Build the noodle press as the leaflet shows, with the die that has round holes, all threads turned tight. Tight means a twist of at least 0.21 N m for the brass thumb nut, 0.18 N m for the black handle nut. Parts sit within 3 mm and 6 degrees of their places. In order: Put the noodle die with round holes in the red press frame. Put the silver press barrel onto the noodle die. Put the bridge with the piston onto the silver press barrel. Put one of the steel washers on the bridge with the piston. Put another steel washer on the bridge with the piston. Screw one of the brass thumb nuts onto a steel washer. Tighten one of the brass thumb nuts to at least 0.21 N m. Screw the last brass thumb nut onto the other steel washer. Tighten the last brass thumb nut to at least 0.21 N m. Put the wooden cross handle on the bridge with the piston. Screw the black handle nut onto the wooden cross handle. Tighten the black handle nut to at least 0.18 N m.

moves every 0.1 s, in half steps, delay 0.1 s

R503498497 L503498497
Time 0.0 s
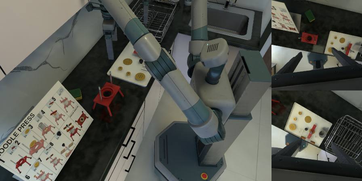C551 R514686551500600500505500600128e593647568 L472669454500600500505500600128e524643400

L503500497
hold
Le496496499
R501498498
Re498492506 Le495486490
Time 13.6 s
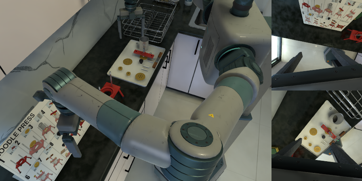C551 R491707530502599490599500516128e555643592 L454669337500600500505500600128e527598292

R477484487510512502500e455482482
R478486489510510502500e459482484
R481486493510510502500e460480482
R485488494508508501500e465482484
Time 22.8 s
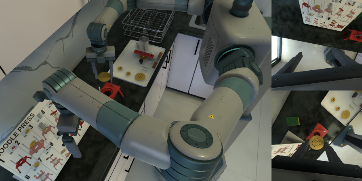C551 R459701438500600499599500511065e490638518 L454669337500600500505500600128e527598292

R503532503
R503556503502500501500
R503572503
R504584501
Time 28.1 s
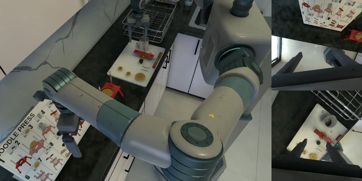C551 R505723542500600500599500511084e571639598 L454669337500600500505500600128e527598292

R554544618
R544540595
R533534569
R519522538
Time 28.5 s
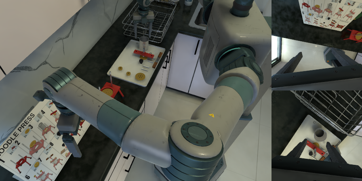C551 R512729559500600499599500511084e583637600 L454669337500600500505500600128e527598292

hold
hold
R502498501
hold
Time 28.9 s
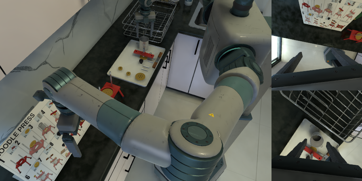C551 R514732564500600500599500511084e586637600 L454669337500600500505500600128e526598292

hold
R503518499
R503542499
R503572497
R501586498
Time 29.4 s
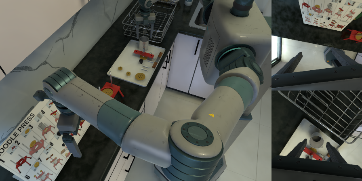C551 R514738564500600500599500511084e585638600 L454669337500600500505500600128e526598292

R503582499
R503564499
R503538499
R503516499
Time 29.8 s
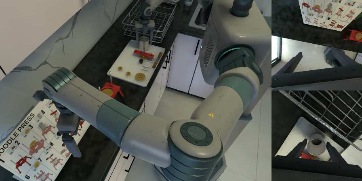C551 R514749564500600500599500511084e581641599 L454669338500600500505500600128e526598292

hold
hold
hold
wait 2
R501498498
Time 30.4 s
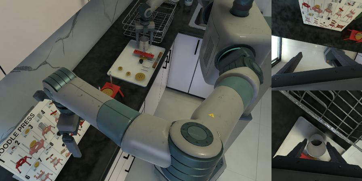C551 R514750564500600500599500511084e581642599 L454669337500600500505500600128e526598292

R501498496
hold
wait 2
R501498498500500500496
hold
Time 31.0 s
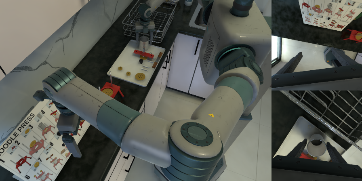C551 R514750564500600500599500511084e580642599 L454669337500600500505500600128e526598292

R500498500500500500496
hold
R502498501500500500496
R503498499
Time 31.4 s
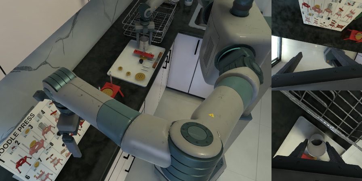C551 R514750564500600500599500511076e580642599 L454669337500600500505500600128e526598292

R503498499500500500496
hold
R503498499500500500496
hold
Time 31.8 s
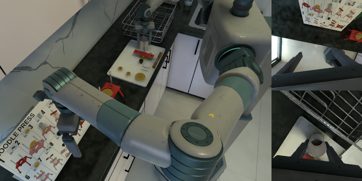C551 R514750564500600500599500511065e580642599 L454669337500600500505500600128e526598292

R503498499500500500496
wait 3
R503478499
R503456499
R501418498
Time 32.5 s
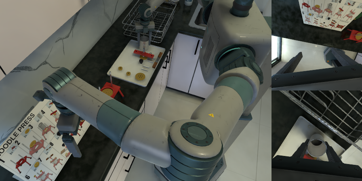C551 R514749564500600500599500511066e581642599 L454669338500600500505500600128e526598292

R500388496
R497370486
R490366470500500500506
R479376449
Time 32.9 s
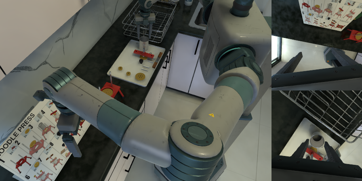C551 R513729562500600500599501510062e586637600 L454669337500600500505500600128e526598292

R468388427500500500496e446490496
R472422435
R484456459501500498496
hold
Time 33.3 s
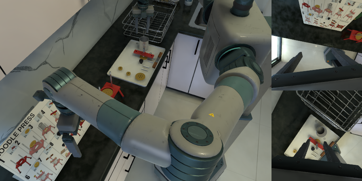C551 R509714552499600500599501511054e579635599 L454669337500600500505500600128e526597292

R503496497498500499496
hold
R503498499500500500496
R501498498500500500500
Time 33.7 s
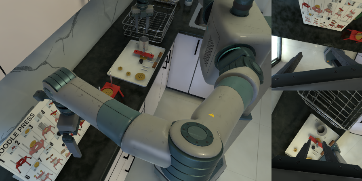C551 R509714552500600499599500511046e579635599 L454669338500600500505500600128e526597292

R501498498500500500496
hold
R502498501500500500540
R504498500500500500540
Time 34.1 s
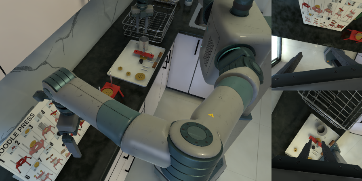C551 R509714552500600499599500511042e579635599 L454669337500600500505500600128e526597292

R504498500500500500536
R503498499
hold
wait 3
R506514507
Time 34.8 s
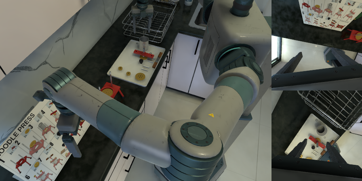C551 R509714552500600499599500511083e579635599 L454669337500600500505500600128e526597292

R510530517
R519550538
R527562556
R530576559502500501500
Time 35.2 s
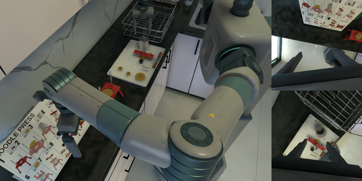C551 R511721557500600499599500511083e583636600 L454669337500600500505500600128e526597292

R527590551
R518602531
R509610516
R503600503
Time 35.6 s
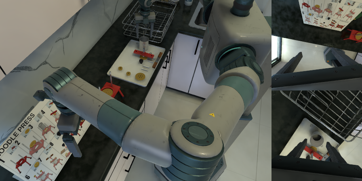C551 R514737564500600500599500511083e584638600 L454669337500600500505500600128e526597292

R504582501
R503558499
R504540500
R503522499
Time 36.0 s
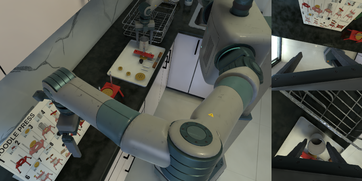C551 R514749564500600500599500511083e581642599 L454669338500600500505500600128e526597292

hold
hold
hold
hold
R503498499500500500496
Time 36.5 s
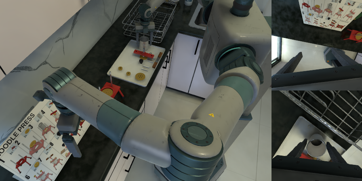C551 R514750564500600500599500511083e580642599 L454669337500600500505500600128e526597292

hold
R503498499500500500496
hold
R500498500500500500496
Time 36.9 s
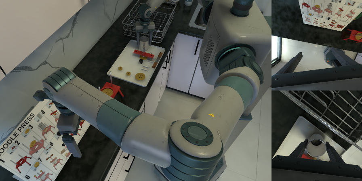C551 R514750564500600500599500511075e580642599 L454669337500600500505500600128e526597292

hold
R500498500500500500496
R503498499
R503498499500500500496
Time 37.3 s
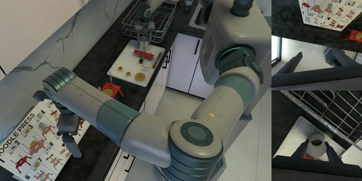C551 R514750564500600500599500511067e580642599 L454669337500600500505500600128e526597292

hold
R503498499500500500496
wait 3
R503478499
R503456499
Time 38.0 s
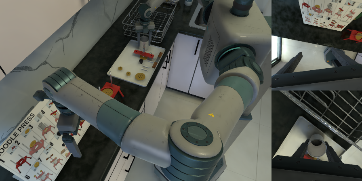C551 R514750564500600500599500511065e580642599 L454669337500600500505500600128e526597292

R501418498
R501390496
R495370485
R490364470
